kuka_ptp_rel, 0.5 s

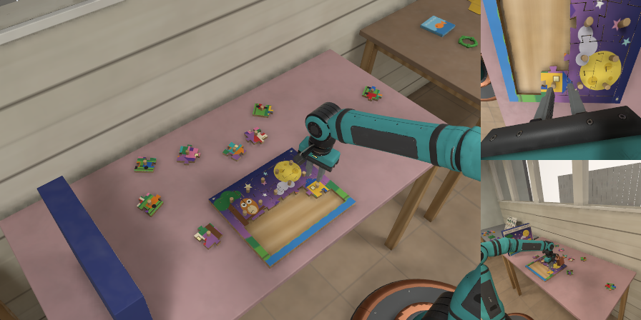R joints -13 -3 118 0 65 81, 580 123 63, 0 0 -100, 92 38 0, 26. Camera -29 746 1099, 56 -33 -76, -51 -86 0

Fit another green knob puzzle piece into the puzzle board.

PTP_REL {A1 -1.41, A2 11.11, A3 -13.43, A4 -0.01, A5 2.28, A6 1.42}
